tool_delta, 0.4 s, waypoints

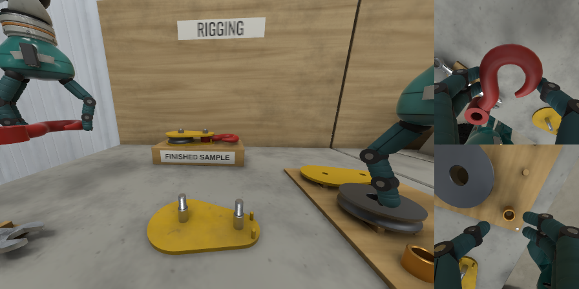R 220 102 125, 1 100 0, 34 -1 -94, 44, tips 0 -31 145, 12 29 146, -12 29 146. L -323 34 291, 1 100 -1, 81 0 59, 68, tips 0 47 145, 12 -39 147, -12 -38 147. Base. Head 4 14. Camera 174, 0 24 97, 100 0 0

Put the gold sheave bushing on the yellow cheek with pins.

R500500504500500500501t500500500i500500500m500500500 L499500498500500500485t500474496i500521496m500520497 B500500500 E500500
